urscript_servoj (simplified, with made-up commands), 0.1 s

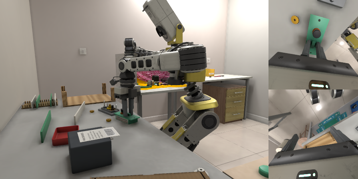R joints 100 52 -76 130 -71 103 -99, 309 -171 915, 0 0 -100, 0 100 0, 110. L joints 98 85 -104 130 -93 85 -5, 312 327 782, 0 0 -100, -77 -64 0, 20. Torso joints 260. Base. Camera 284 1124 1022, 0 -99 -17, -100 1 -2
right: servoj([1.7491, 0.9040, -1.3267, 2.2603, -1.2348, 1.7908, -1.7342])
right: rq_move(0)
left: servoj([1.7091, 1.4851, -1.8096, 2.2754, -1.6309, 1.4834, -0.0881])
left: rq_move(208)
set_torso([0.260])
set_base([0.000, 0.000, 0.0000])

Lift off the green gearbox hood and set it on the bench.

left: servoj([1.7196, 1.4874, -1.7956, 2.2782, -1.6151, 1.5012, -0.0884])
set_base([0.000, 0.000, 0.0001])
